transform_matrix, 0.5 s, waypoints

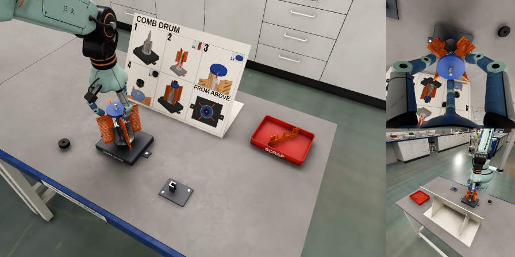R 500 175 159, 0 0 -100, 12 99 0, 66, tips 0 -41 146, 36 21 147, -35 20 146. Base. Camera 163 -342 704, 55 41 -73, 60 -80 1
matrix: -0.993 0.116 0.001 0.500 0.116 0.993 -0.004 0.175 -0.001 -0.004 -1.000 0.159; gripper: 0.066; thumb: 0.000 -0.041 0.146; index: 0.036 0.021 0.147; middle: -0.035 0.020 0.146
base: 0.000 0.000 0.000

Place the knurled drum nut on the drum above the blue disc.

matrix: -0.984 -0.179 0.004 0.480 -0.179 0.984 -0.003 0.201 -0.003 -0.004 -1.000 0.209; index: 0.035 0.021 0.146
